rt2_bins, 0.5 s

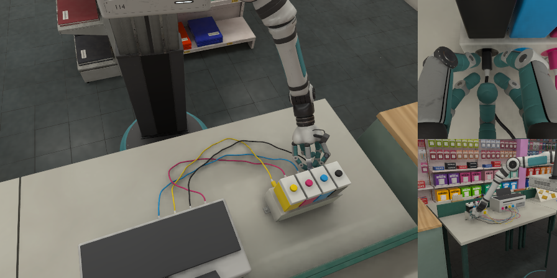R 584 511 58, 73 8 -68, -48 -65 -60, 29, tips 0 -29 147, 27 -8 147, 10 14 146, 12 -17 93, -18 -6 146. Camera 920 45 897, -51 13 -85, 19 98 4

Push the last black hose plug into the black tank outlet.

0 124 127 141 128 128 128 207 128 128 128 128 128 128 128 127 129 128 128 128 129 129 128
